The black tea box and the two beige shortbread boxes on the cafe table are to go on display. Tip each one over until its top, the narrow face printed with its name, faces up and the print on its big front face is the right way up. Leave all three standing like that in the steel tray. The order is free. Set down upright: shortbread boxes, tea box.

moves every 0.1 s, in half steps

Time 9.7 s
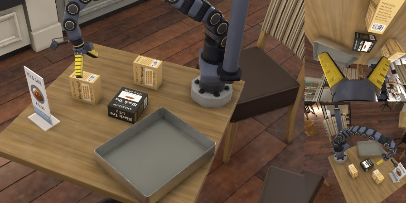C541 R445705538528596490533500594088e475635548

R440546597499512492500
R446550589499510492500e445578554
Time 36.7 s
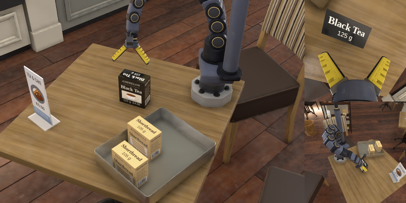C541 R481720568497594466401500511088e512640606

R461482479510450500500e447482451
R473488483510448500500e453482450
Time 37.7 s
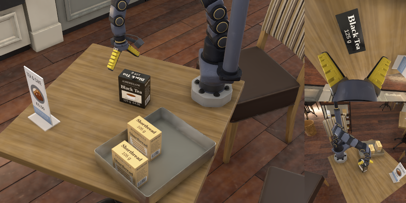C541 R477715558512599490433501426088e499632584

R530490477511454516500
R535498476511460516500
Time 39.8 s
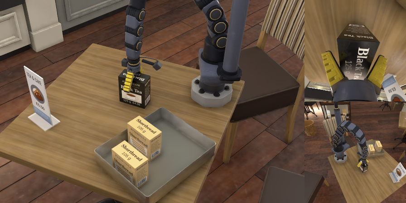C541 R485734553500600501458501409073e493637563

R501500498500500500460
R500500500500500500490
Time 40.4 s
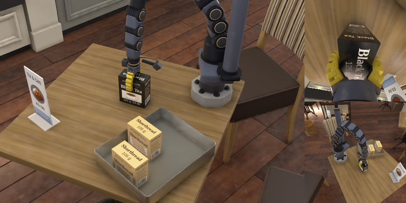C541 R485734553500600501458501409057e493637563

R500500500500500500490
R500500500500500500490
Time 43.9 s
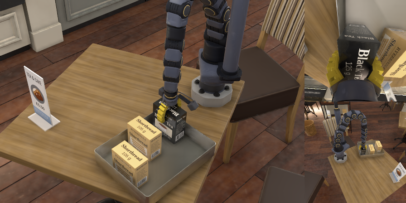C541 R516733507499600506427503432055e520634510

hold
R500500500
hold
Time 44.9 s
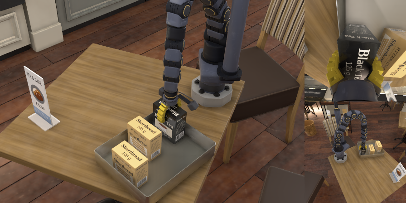C541 R516733507499600506427503432055e520634510

hold
hold
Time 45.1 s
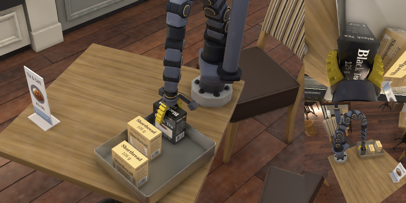C541 R516733507499600506427503432080e520634510

hold
hold
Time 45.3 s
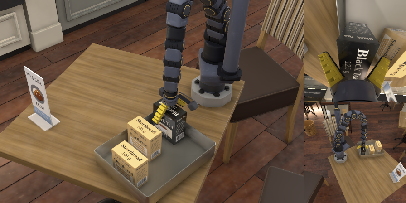C541 R516733507499600506427503432088e520634510

hold
R500480500499500502500
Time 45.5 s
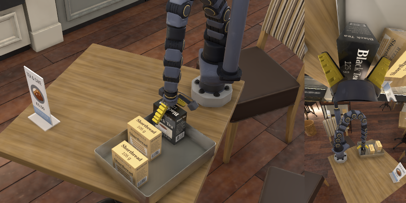C541 R516733507499600506427503432088e520634510

R500456497496500505500
R500430497
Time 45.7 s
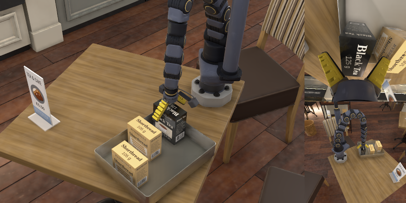C541 R516728507497600504427501432088e522630513

R503414500
R501406498497498498500
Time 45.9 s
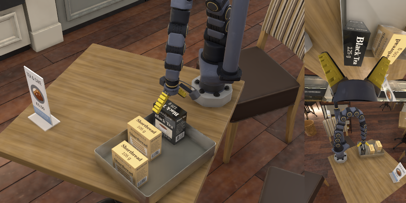C541 R517719507496600504427500432088e524623519

R500414500
R498432499500500497500
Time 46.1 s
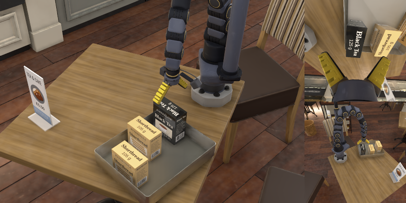C541 R517709507497600503427500431088e525616527

R498452499
R500476500
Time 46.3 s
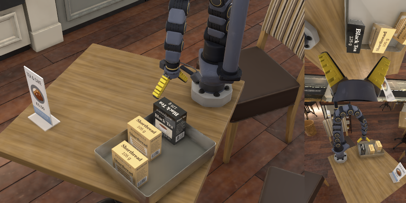C541 R517704506498600503427500432088e526613530

R500492500498500499500
R500500500
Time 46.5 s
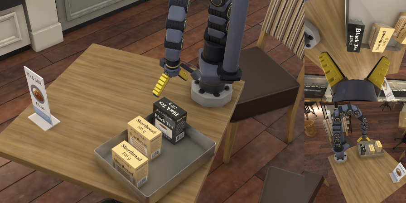C541 R517703506498600502427500432088e526612531

hold
hold
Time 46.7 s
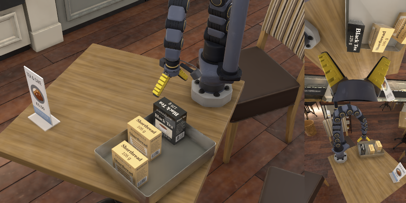C541 R517703506499600502427500432088e526612531

hold
hold
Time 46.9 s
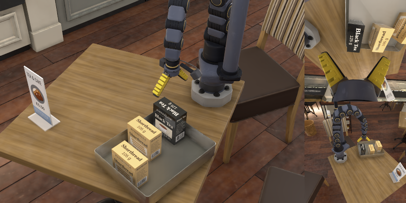C541 R517703506499600502427500432088e526612531

hold
hold
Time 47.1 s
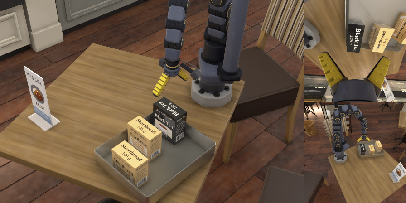C541 R517703506499600502427500432088e526612531

hold
hold
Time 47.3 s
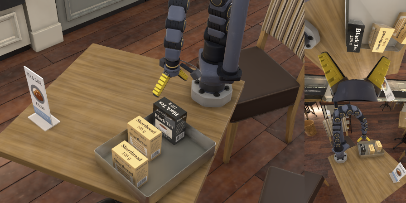C541 R517703506499600502427500432088e526612531

done
